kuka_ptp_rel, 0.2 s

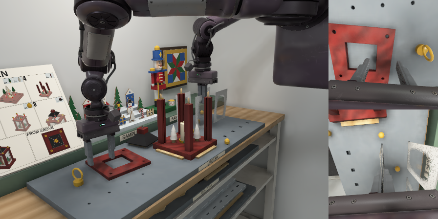R joints 110 35 -126 96 -65 14 -122, 509 -201 138, 0 -1 -100, 100 1 0, 2. L joints 93 41 -119 78 -64 7 119, 544 288 56, 0 0 -100, 15 99 0, 58. Torso joints 719. Base. Camera -82 719 391, 64 -73 -26, -76 -65 -3

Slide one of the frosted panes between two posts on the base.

R: PTP_REL {A1 3.43, A2 0.76, A3 1.42, A4 1.24, A5 -3.18, A6 2.42, A7 -0.02}
R: GRIP(0.0)
L: PTP_REL {A1 0.03, A2 0.06, A3 0.01, A4 0.10, A5 0.00, A6 -0.04, A7 0.03}
